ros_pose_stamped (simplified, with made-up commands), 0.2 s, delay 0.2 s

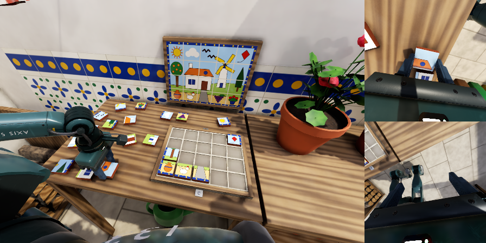R 303 -286 1081, 0 0 -100, 0 -100 0, 110. L 283 375 833, 1 0 -100, -97 -24 -1, 51. Base. Head 22 41. Camera 107 31 1297, 70 28 -66, 37 -93 0
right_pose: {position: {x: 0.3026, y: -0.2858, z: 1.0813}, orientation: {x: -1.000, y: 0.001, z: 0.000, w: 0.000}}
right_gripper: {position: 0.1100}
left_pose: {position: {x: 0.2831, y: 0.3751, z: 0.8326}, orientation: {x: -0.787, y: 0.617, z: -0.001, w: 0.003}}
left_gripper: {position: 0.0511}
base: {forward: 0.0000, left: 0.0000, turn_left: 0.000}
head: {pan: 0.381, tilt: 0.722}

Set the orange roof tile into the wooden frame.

right_pose: {position: {x: 0.3027, y: -0.2859, z: 1.0812}, orientation: {x: -1.000, y: 0.001, z: 0.000, w: 0.000}}
left_pose: {position: {x: 0.3293, y: 0.3169, z: 0.8634}, orientation: {x: -0.876, y: 0.483, z: -0.001, w: 0.003}}
left_gripper: {position: 0.0432}
base: {forward: -0.0002, left: 0.0001, turn_left: 0.000}
